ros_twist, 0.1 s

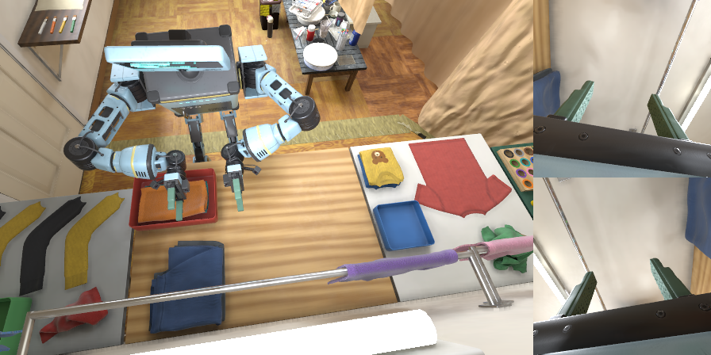R 633 -105 1023, 99 0 13, 13 -1 -99, 76. L 634 108 1021, 99 0 12, -12 0 99, 77. Base. Camera 941 131 1835, -42 9 -90, 18 98 2

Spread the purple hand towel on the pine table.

right_twist: {linear: {x: 0.000, y: 0.000, z: 0.000}, angular: {x: 0.00, y: 0.00, z: 0.00}}
right_gripper: {position: 0.076}
left_twist: {linear: {x: 0.000, y: 0.000, z: 0.000}, angular: {x: 0.00, y: 0.00, z: 0.00}}
left_gripper: {position: 0.077}
cmd_vel: {linear: {x: 0.010, y: 0.026}, angular: {z: 0.00}}
